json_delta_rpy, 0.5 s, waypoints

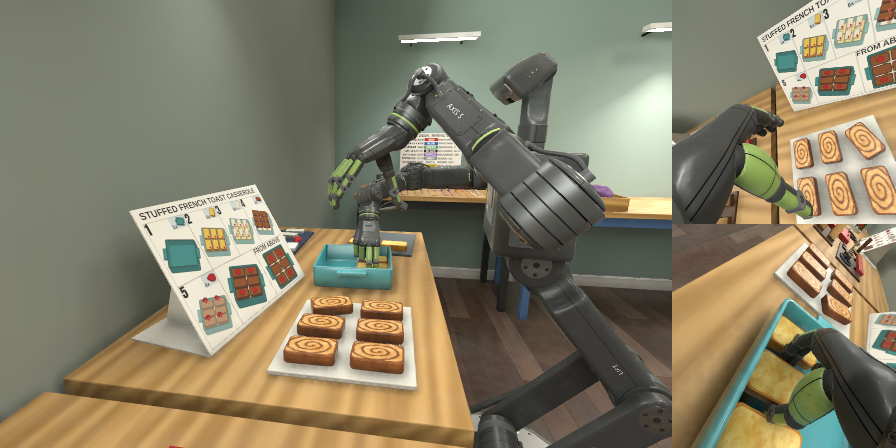R 405 32 885, 0 -1 -100, -18 98 -1, 57, tips 15 11 125, 23 83 125, 6 83 125, -10 40 66, -21 39 59. L 352 371 1139, 1 0 -100, -91 -42 -1, 96, tips 15 12 123, 21 -106 124, 4 -106 125, -13 -107 122, -28 -104 102. Base. Camera 209 1006 1247, 29 -93 -23, -95 -30 0

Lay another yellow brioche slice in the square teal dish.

{"right": {"position": {"x": 0.0, "y": 0.9, "z": 13.5}, "rotation": {"roll": -0.1, "pitch": 0.0, "yaw": 0.0}, "grip": 0.61, "thumb": {"thumb_x": -0.5, "thumb_y": -0.1, "thumb_z": 0.0}, "index": {"index_x": 0.0, "index_y": -0.3, "index_z": -0.1}, "middle": {"middle_x": 0.0, "middle_y": 0.3, "middle_z": 0.4}, "ring": {"ring_x": 0.0, "ring_y": -0.3, "ring_z": -0.1}, "little": {"little_x": 0.2, "little_y": 0.0, "little_z": -0.4}}, "left": {"position": {"x": -0.1, "y": 0.0, "z": 0.0}}}
